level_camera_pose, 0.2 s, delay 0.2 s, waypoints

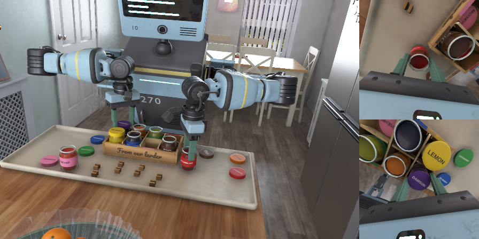R -177 422 928, 0 100 -1, -82 0 -58, 53. L 61 441 781, 0 100 0, -21 0 98, 51. Base. Camera 1409, 3 39 92, 100 -7 0
R456606482500600499418500442053 L515610445500600500479500598051 B500500500

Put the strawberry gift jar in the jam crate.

R456607482500600500418500442042 L515605445500600500479500598041 B499500500
